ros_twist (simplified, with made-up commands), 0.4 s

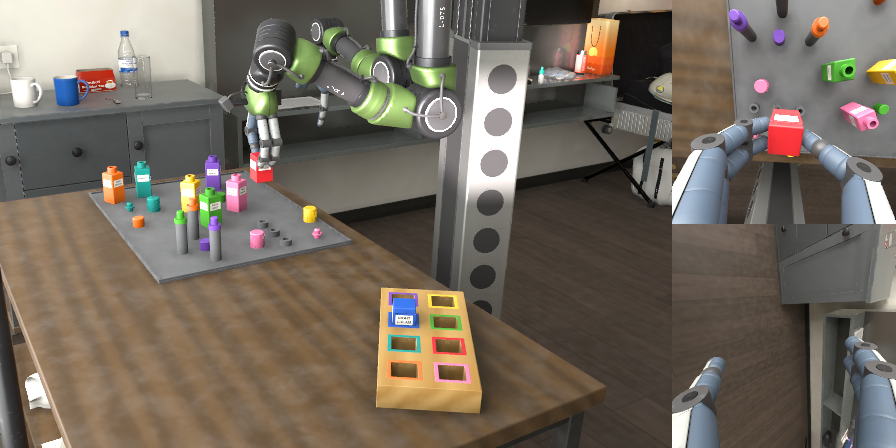R 224 -540 120, 26 -58 -77, 31 -71 63, 126, tips 0 -75 146, 12 74 147, -12 74 147. L 395 215 171, 0 0 -100, 37 -93 0, 29, tips 0 25 145, 12 -22 146, -12 -22 146. Base. Camera 430 1627 574, -12 -92 -36, -99 12 2

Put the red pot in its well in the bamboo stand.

right_twist: {linear: {x: 0.000, y: 0.000, z: 0.000}, angular: {x: 0.00, y: 0.00, z: 0.00}}
right_gripper: {position: 0.126}
right_thumb: {thumb_x: 0.000, thumb_y: 0.000, thumb_z: 0.000}
right_index: {index_x: 0.000, index_y: 0.000, index_z: 0.000}
right_middle: {middle_x: 0.000, middle_y: 0.000, middle_z: 0.000}
left_twist: {linear: {x: -0.121, y: 0.256, z: -0.017}, angular: {x: 0.03, y: -0.08, z: 0.48}}
left_gripper: {position: 0.015}
left_thumb: {thumb_x: 0.000, thumb_y: 0.000, thumb_z: 0.000}
left_index: {index_x: 0.000, index_y: 0.000, index_z: 0.000}
left_middle: {middle_x: 0.000, middle_y: 0.000, middle_z: 0.000}
cmd_vel: {linear: {x: 0.000, y: 0.000}, angular: {z: 0.000}}
